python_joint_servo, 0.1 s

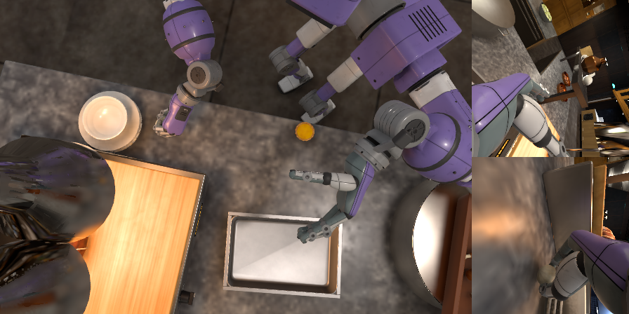R joints 119 25 -104 101 -155 64 -148, 631 -28 27, 56 -43 -70, 61 79 0, 14, tips 15 26 125, 15 67 126, 6 44 68, -10 41 61. L joints 51 91 27 134 58 -78 164, 483 349 435, 93 -36 1, -33 -86 39, 96, tips 15 12 123, 21 -106 124, 4 -106 125, -13 -107 122. Torso joints 333. Camera 580 304 1157, -7 -12 -99, -84 54 -1
right.servo_j([2.083, 0.428, -1.823, 1.758, -2.710, 1.117, -2.585])
right.gripper.move(0.014)
right.move_thumb(0.015, 0.026, 0.125)
right.move_index(0.015, 0.067, 0.126)
right.move_middle(0.006, 0.044, 0.068)
right.move_ring(-0.010, 0.041, 0.061)
left.servo_j([0.888, 1.589, 0.464, 2.339, 1.015, -1.354, 2.870])
left.gripper.move(0.096)
left.move_thumb(0.015, 0.012, 0.123)
left.move_index(0.021, -0.106, 0.124)
left.move_middle(0.004, -0.106, 0.125)
left.move_ring(-0.013, -0.107, 0.122)
torso.move(0.333)

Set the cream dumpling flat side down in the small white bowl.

right.servo_j([2.094, 0.426, -1.794, 1.738, -2.624, 1.118, -2.587])
right.gripper.move(0.000)
right.move_thumb(0.015, 0.031, 0.124)
right.move_index(0.015, 0.062, 0.125)
